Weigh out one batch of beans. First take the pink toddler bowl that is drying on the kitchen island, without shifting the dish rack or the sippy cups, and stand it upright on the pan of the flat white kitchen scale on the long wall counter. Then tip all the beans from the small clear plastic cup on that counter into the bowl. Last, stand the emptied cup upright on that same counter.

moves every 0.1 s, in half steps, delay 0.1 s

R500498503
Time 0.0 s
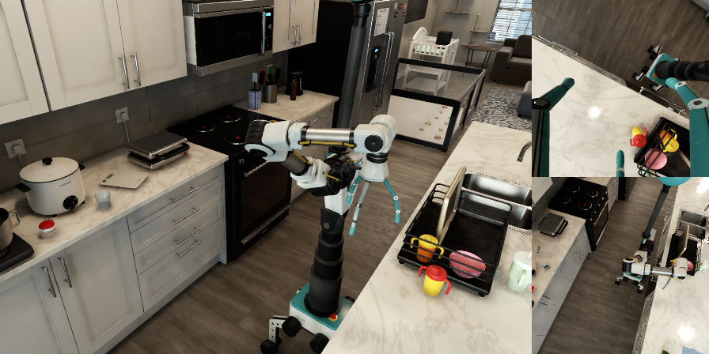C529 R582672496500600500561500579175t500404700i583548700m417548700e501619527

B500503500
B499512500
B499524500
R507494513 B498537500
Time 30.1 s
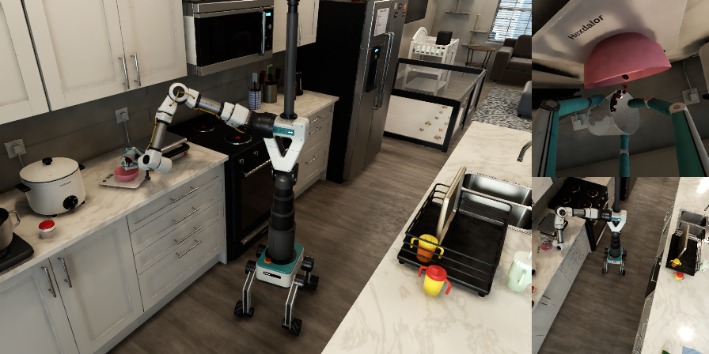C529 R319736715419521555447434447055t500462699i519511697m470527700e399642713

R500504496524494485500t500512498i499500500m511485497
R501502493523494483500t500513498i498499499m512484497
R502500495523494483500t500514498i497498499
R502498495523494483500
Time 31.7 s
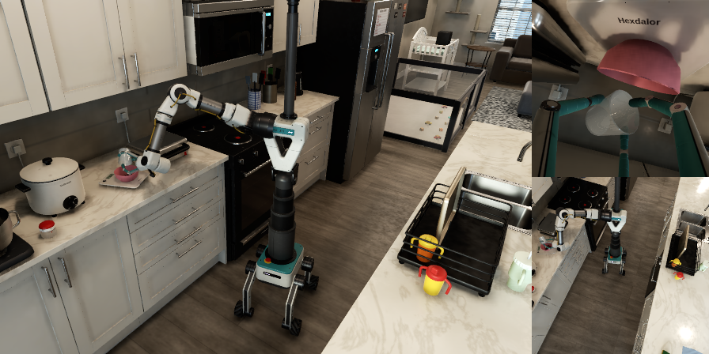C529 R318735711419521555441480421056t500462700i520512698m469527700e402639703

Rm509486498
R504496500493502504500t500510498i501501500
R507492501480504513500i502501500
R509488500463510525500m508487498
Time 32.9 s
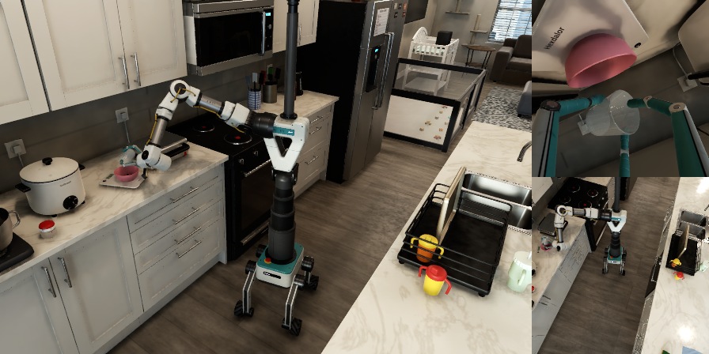C529 R321730706420523555454417468054t500462699i519510697m470527700e400639715

R513468436420516542500t500509499i502501501m508485498e490518535
R512472434419516540500t500513498i497499500m512485497
R512478430418514538500t500515497i494497498m515484496
R508494423417510532500i494497498
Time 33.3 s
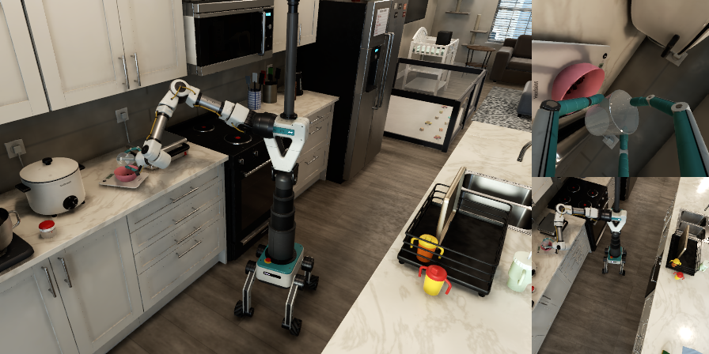C529 R322726696419529551474404513057t500461700i522513698m469526700e399641720

R505512410416504526500i498499500
R503534402416498517500t500512498i502501501m511483497
R501552394417492511500t500511499i504502502m509484498
R499564394420488508500t500509499i505502501m508485498
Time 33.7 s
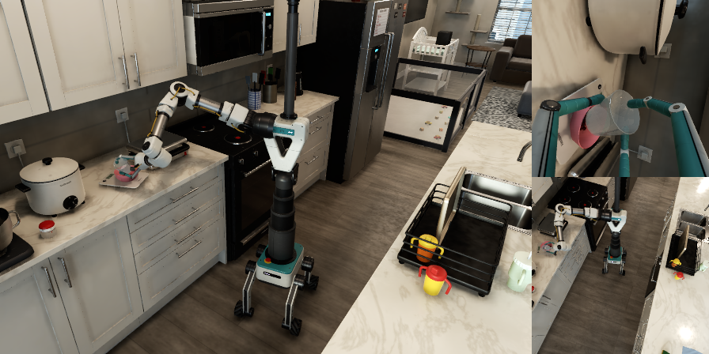C529 R323728681416537539490418556053t500462699i518511697m470527700e397645723

R499570394421486507500i504502501m507486499
R500572409432488505500
R501576436449490503500t500512498i499499499m511486497
R502568462470492500500t500513498i496498499m515485497e489542488
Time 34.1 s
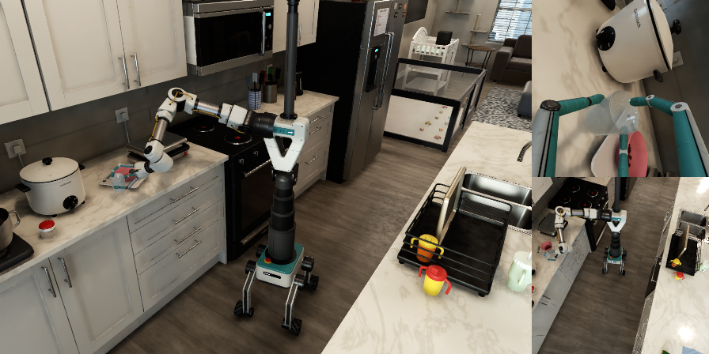C529 R322740663412545516489449585058t500461700i523513698m468526700e394653724

R502552483t500514497i495498498m516485496e492532489
R502530495i497498499
R503512501t500513498i499500500m512484497
R504502503498500501500t500511499i502501501m510483498
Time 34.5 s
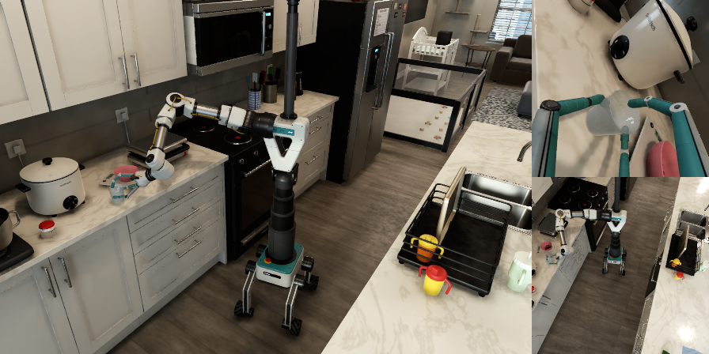C529 R321750657412547507486460591053t500463699i518511696m470528700e392658722

Rt500509499i504502501m508483498
Rt500508499i505503501m506484498
Rt500506499i505503501m505485498
Rt500504500i503501501m505491499
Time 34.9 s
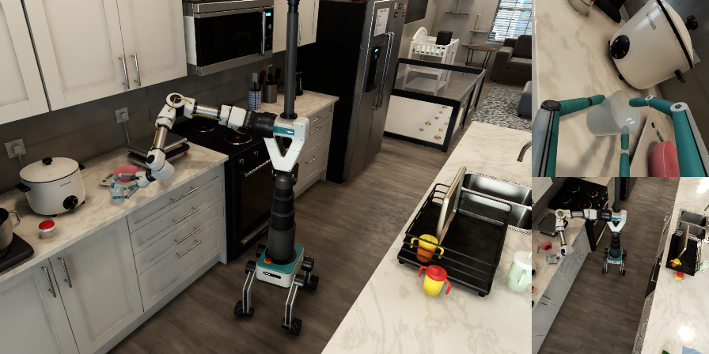C529 R321750657412546507486461591056t500463699i522513698m469528700e392659722

Rt500502500i499499500m502497500
R503500501t500500499i497498499m501501500
Rt500499500i498499499m500501500
Rt500498500i501501500m498500500
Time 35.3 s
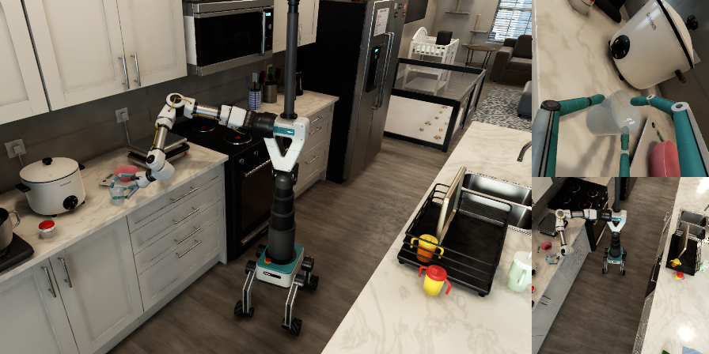C529 R321751657412546507486461591058t500462699i522513698m469529700e392659721

Rt500498500i502502500m497500500
Rt500495500i507504501m494501500
Rt500490500i517510501m489501500
Rt500487500i520512501m486501499
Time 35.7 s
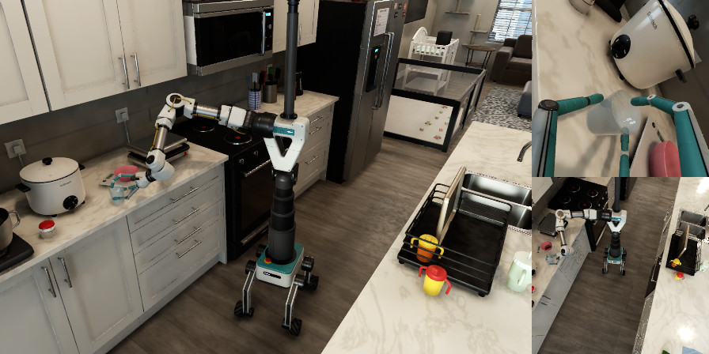C529 R321751657412546507486461591068t500457699i527516698m464530700e392659721

Rt500492500i515509501m490499500
Rm496498500
Ri503501500m500497500
R505496502
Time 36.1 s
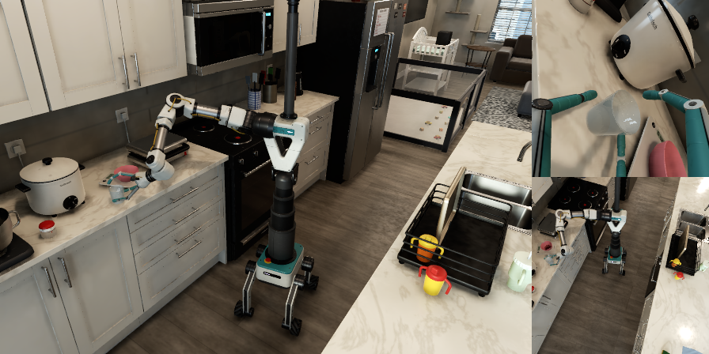C529 R321751657412546507486461591094t500447699i545526699m453528700e392659721

R514490501i501500500
R525484500
R545472498
R563462498
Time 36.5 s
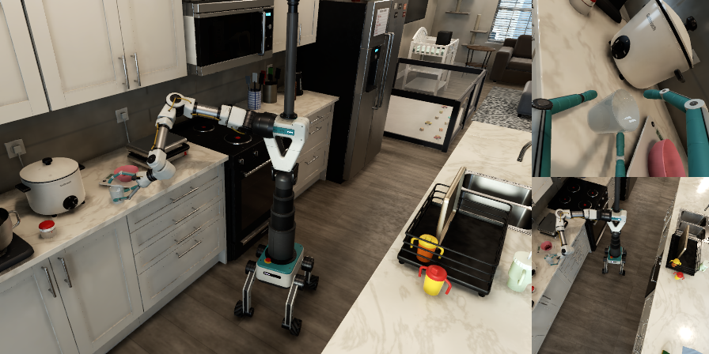C529 R324749657412546507486461591094t500447699i546526699m453527699e393658722

R579448495
R588442495
R584444495
R570454498e505486504
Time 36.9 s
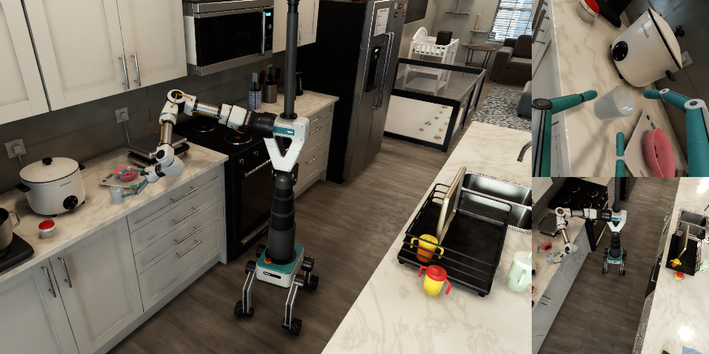C529 R335742656412546506486461591094t500447699i546526699m453527699e393655723

R545470498
hold
hold
hold
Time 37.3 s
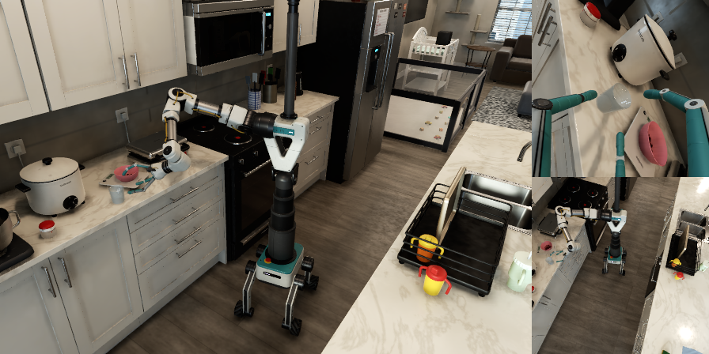C529 R342738656412546507486461591094t500447699i546526699m453527699e394652723

hold
hold
hold
hold
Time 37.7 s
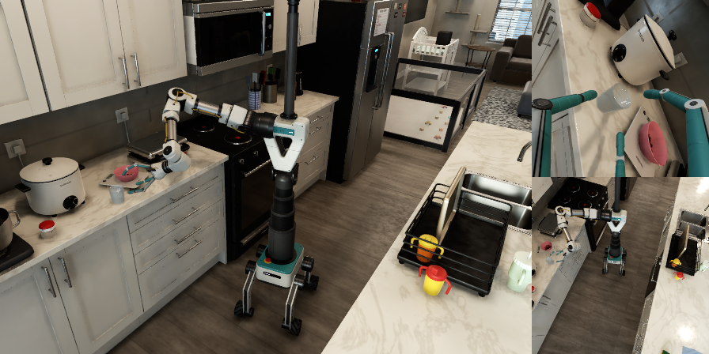C529 R342738656412546507486461591094t500447699i546526699m453527699e394652723

hold
hold
hold
hold
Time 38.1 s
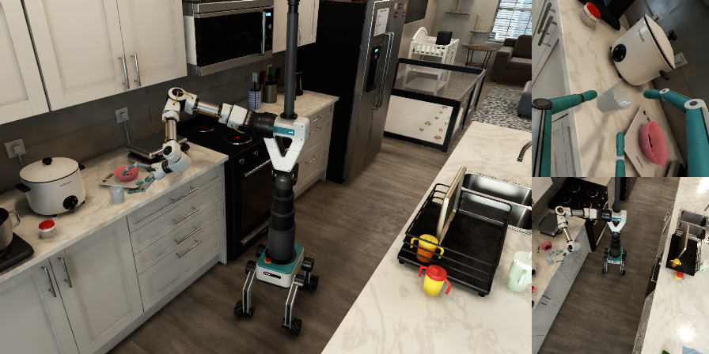C529 R342738655412546507486461591094t500447699i546526699m453527699e394652723

done
